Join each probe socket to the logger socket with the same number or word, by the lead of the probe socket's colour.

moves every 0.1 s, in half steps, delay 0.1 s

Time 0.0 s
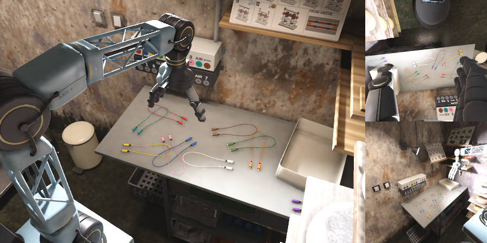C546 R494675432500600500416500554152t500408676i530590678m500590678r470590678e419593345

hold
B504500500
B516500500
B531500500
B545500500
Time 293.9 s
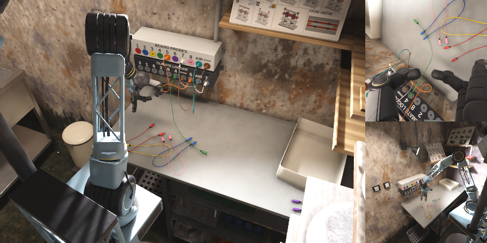C546 R464745522547588508412547499023t500475658i530618663m500522660r470624657e448607433

R509572479493478542500i500503497
R513578478490476540500i500503497
R511584479489474539500i500504496e579528525
R512594476490472536500e583538532
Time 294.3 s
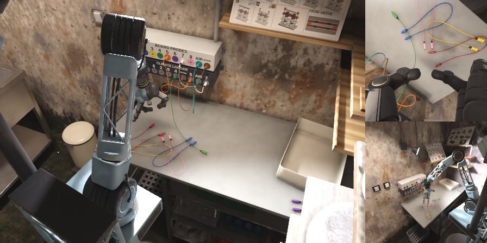C546 R464761518519598507404520482023t500475658i530616665m500522660r470624657e459608433

R513606472493466533500i500506495
R513604473498468527500
R512588482504476520500
R510566498504484511500i500505496
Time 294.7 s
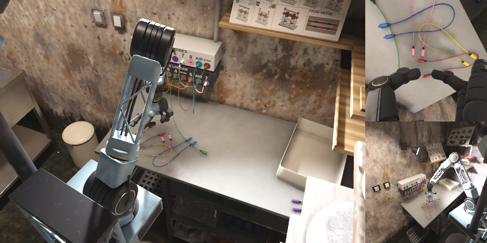C546 R466782513497600505408499461023t500475658i530617663m500522660r470624657e478618441

R512544519i500505496
R513526527i500505496
Ri500505496
hold
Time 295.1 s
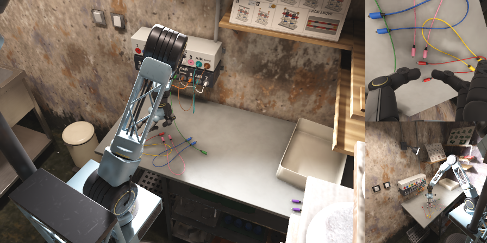C546 R468790516494600506410497456023t500475658i530622659m500522660r470624657e486626446

hold
Ri500502498
R512506493498504501500
R535518480495510498500
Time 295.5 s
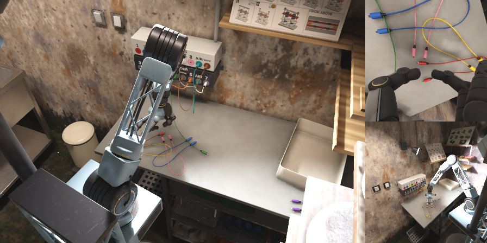C546 R468790516494600506410497456023t500475658i530623659m500522660r470624657e486626447

R554536468492514497500
R558554467490514497500
R547570473490514497500
R531582486
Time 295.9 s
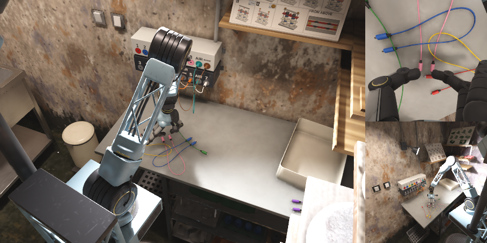C546 R479799510496600501406496465023t500475658i530623659m500522660r470624657e490629449

R510574503
R496548519499500498500
R489520528
R489506528
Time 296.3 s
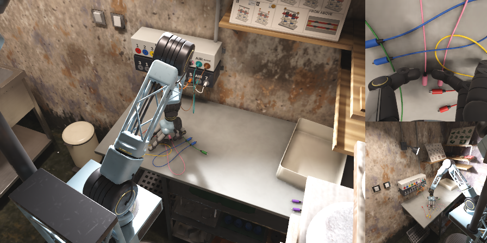C546 R481811511496600499405496468023t500475658i530623659m500522660r470624657e492639458

R492504518
R497506510m500501501
R499506503
hold
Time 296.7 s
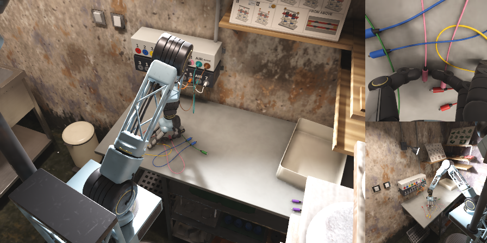C546 R479812514496600499405496468023t500476657i530623659m500522660r470624657e491641461

Rt500501501i500502498m500499501
Rt500504501m500496501
hold
Rt500504501m500495500
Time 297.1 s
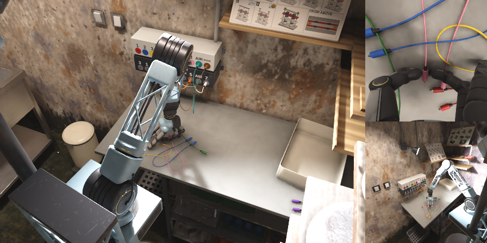C546 R479812515496600499405496468020t500477657i530622659m500520660r470624657e491641461

Rt500503501m500495500
Rt500503501m500495500
Rm500495500
Rt500503500m500495500
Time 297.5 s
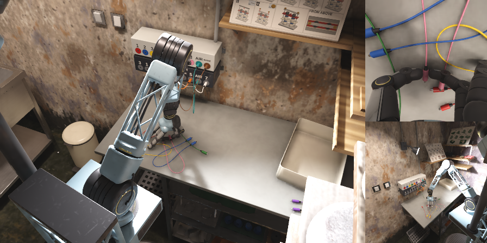C546 R480812515497600499405497468011t500481658i530622659m500515660r470624657e491641461

Rt500502498i500502498m500495497r500499501
Rt500508495i500499501m500485491r500495504
Rt500515491i500495504m500476483r500493506
Rt500518490i500492506m500472481r500492506
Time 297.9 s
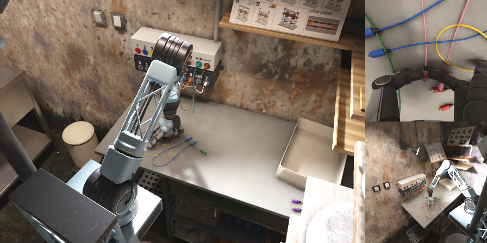C546 R479812515497600499405496468007t500482657i530621661m500512659r470622659e491641461

Ri500491507r500492506
Ri500492506r500492506
Rt500517490i500492506r500492506
Rm500472481
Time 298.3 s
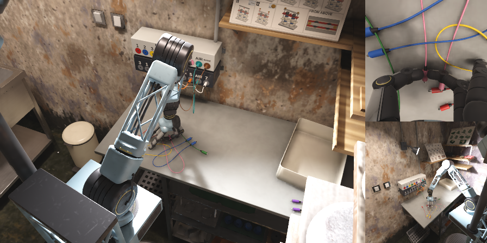C546 R479812515496600499406496467005t500483657i530615665m500511659r470617663e491641461

Rt500518489i500493505r500492505
hold
Rr500492505
Rr500492505
